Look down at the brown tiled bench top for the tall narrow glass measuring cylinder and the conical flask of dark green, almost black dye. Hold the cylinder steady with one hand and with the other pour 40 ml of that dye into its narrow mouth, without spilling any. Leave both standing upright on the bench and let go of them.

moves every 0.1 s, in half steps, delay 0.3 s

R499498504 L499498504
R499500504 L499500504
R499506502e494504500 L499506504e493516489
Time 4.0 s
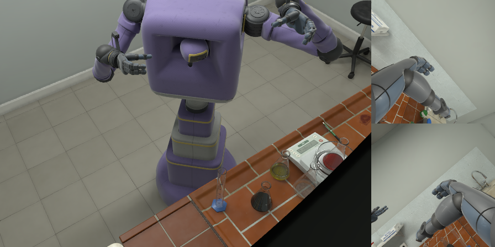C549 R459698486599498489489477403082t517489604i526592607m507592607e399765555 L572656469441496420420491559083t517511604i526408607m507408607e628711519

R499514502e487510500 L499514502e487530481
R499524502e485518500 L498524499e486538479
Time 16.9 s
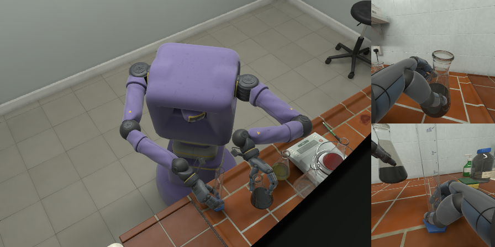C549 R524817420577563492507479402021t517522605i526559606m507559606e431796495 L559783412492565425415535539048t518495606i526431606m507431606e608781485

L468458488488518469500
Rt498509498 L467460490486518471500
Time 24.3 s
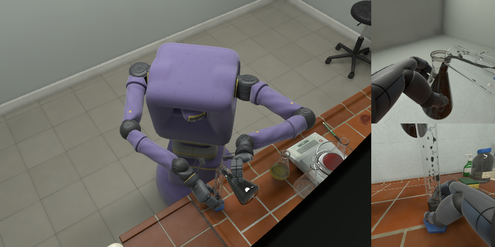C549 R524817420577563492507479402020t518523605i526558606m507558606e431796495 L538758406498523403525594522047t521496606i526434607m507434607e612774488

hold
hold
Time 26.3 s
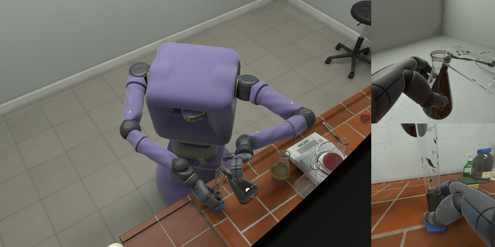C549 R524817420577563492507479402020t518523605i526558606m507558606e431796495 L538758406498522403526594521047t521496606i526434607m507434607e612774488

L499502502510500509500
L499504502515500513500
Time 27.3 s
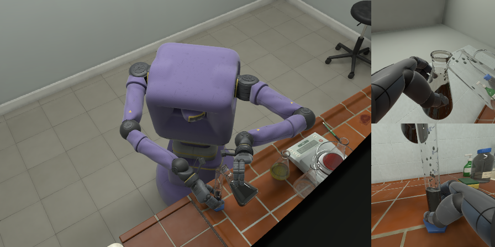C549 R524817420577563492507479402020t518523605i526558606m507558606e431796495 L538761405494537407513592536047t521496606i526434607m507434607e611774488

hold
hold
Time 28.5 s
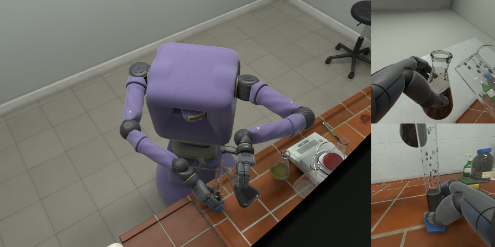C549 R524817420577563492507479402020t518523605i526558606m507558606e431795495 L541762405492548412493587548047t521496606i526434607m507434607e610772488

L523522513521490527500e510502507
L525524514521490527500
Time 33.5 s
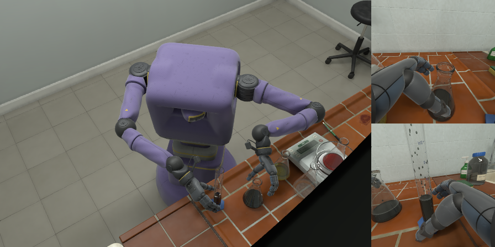C549 R518813420577563492507480402082t517489604i526592607m507592607e425793496 L564800428458573446428509569083t517511604i526408606m507408606e628783506

R454462507 L522438532e507482517
R460468507 L518450529
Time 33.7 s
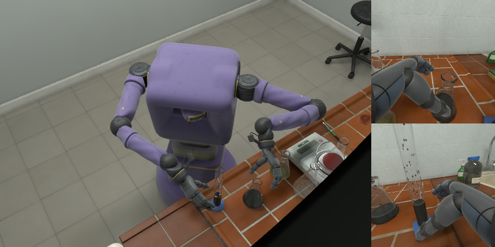C549 R512808420577563492507480402082t517489604i526592607m507592607e420790496 L566792431458573446428509569083t517511604i526408606m507408606e630782509

R473476506 L514466521
hold
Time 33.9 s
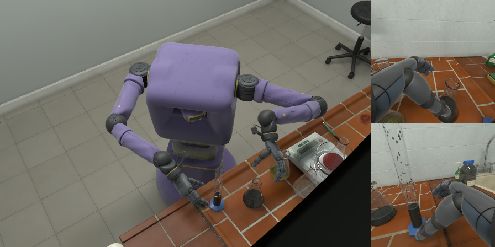C549 R505803420577563492507479402082t517489604i526592607m507592607e414787498 L569783435458573446428509569083t517511604i526408606m507408606e632779512

R497496503 L501494504
hold
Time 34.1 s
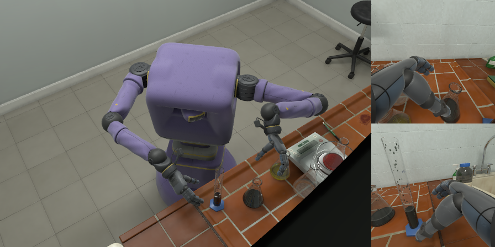C549 R502800420577563492507479402082t517489604i526592607m507592607e412786499 L571779437458573446428509569083t517511604i526408606m507408606e632778513

hold
hold
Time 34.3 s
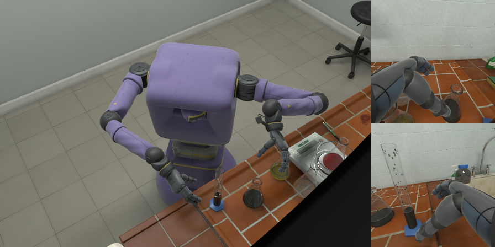C549 R500799420577563492507480402082t517489604i526592607m507592607e411785499 L572778438458573446428509569083t517511604i526408606m507408606e632778514

hold
hold
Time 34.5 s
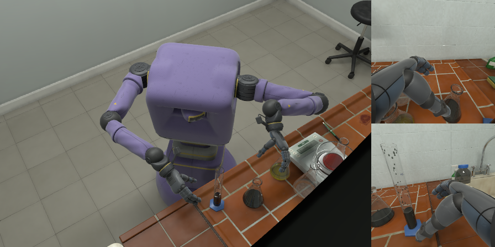C549 R500799420577563492507480402082t517489604i526592607m507592607e411785499 L572778438458573447428509569083t517511604i526408606m507408606e632778514

R499496504
hold
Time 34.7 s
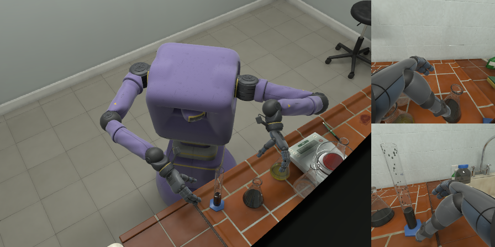C549 R500799420577563492507480402082t517489604i526592607m507592607e411785499 L572778438458573446428509569083t517511604i526408606m507408606e632778514

hold
hold
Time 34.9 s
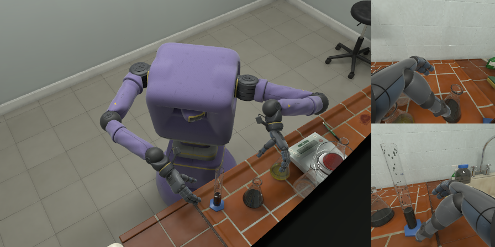C549 R500799420577563492507480402082t517489604i526592607m507592607e411785499 L572778438458573446428509569083t517511604i526408606m507408606e632778514

hold
hold
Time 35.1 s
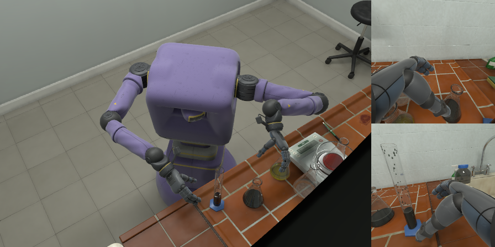C549 R500799420577563492507480402082t517489604i526592607m507592607e411785499 L572778438458573446428509569083t517511604i526408606m507408606e632778514

hold
hold
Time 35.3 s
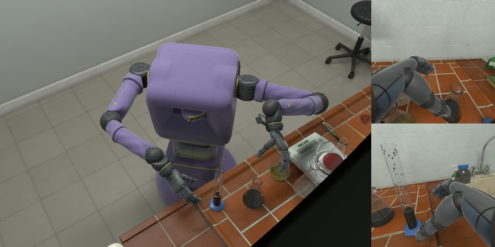C549 R500799420577563492507480402082t517489604i526592607m507592607e411785499 L572778438458573446428509569083t517511604i526408606m507408606e632778514

hold
hold
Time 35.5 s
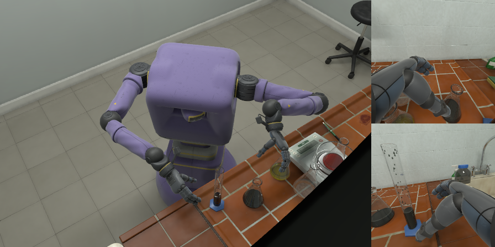C549 R500799420577563492507480402082t517489604i526592607m507592607e411785499 L572778438458573446428509569083t517511604i526408606m507408606e632778514

hold
hold
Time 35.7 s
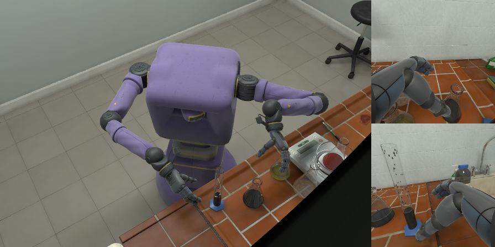C549 R500799420577563492507480402082t517489604i526592607m507592607e411785499 L572778438458573446428509569083t517511604i526408606m507408606e632778514

hold
hold
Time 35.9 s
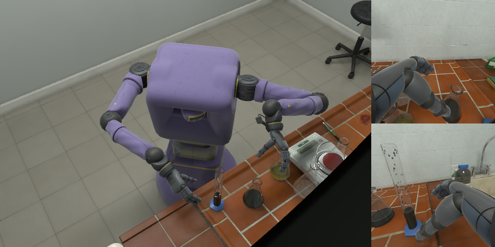C549 R500799420577563492507480402082t517489604i526592607m507592607e411785499 L572778438458573446428509569083t517511604i526408606m507408606e632778514

hold
hold
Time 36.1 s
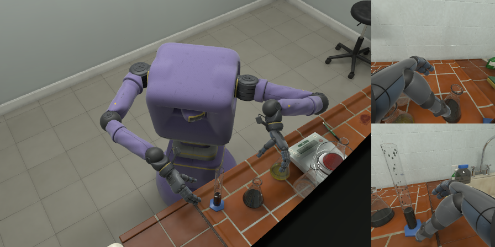C549 R500799420577563492507480402082t517489604i526592607m507592607e411785499 L572778438458573446428509569083t517511604i526408606m507408606e632778514

hold
hold
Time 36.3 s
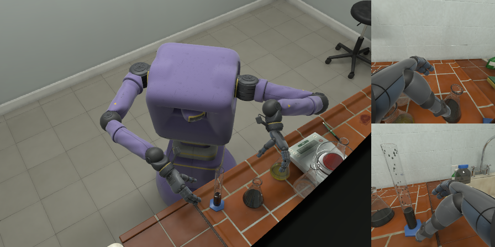C549 R500799420577563492507480402082t517489604i526592607m507592607e411785499 L572778438458573446428509569083t517511604i526408606m507408606e632778514

hold
hold
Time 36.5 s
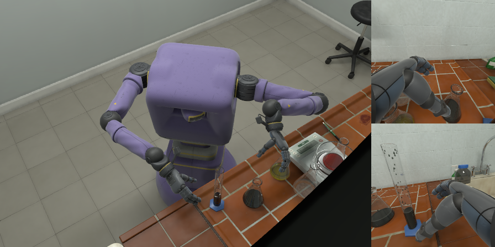C549 R500799420577563492507480402082t517489604i526592607m507592607e411785499 L572778438458573446428509569083t517511604i526408606m507408606e632778514

hold
hold
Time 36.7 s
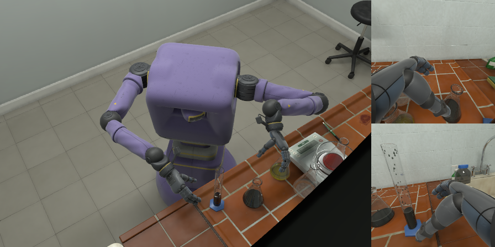C549 R500799420577563492507480402082t517489604i526592607m507592607e411785499 L572778438458573446428509569083t517511604i526408606m507408606e632778514

hold
hold
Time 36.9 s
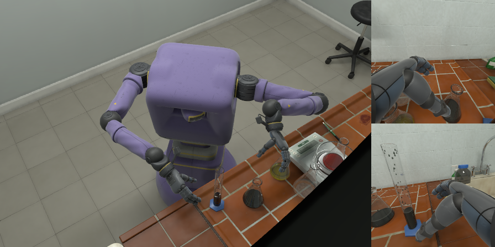C549 R500799420577563492507480402082t517489604i526592607m507592607e411785499 L572778438458573446428509569083t517511604i526408606m507408606e632778514

hold
hold
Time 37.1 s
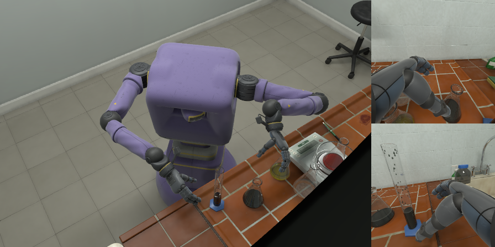C549 R500799420577563492507480402082t517489604i526592607m507592607e411785499 L572778438458573446428509569083t517511604i526408606m507408606e632778514

hold
hold
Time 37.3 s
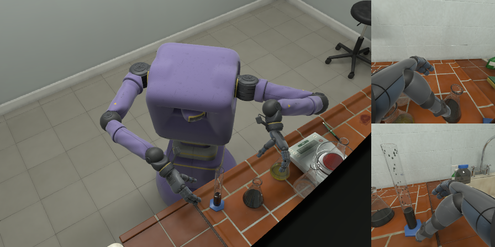C549 R500799420577563492507480402082t517489604i526592607m507592607e411785499 L572778438458573446428509569083t517511604i526408606m507408606e632778514

done
